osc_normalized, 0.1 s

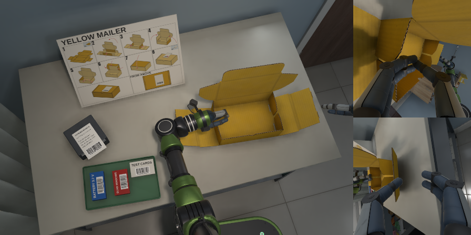R 561 -337 873, 41 64 -65, 3 -73 -69, 40, tips 0 -29 145, 12 28 147, -12 28 146. L 575 65 881, 19 -79 -59, 13 -57 81, 0, tips 0 9 145, 12 2 144, -12 1 144. Base. Camera 158 316 2144, 33 -6 -94, -14 -99 1

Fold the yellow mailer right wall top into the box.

[0.003, 0.005, -0.009, 0.000, 0.000, 0.000, 0.37, 0.000, 0.000, 0.000, 0.000, 0.000, 0.000, 0.000, 0.000, 0.000, 0.000, 0.000, 0.000, 0.000, 0.000, 0.000, 1.00, 0.000, 0.000, 0.000, 0.000, 0.000, 0.000, 0.000, 0.000, 0.000, 0.000, 0.000, 0.000]
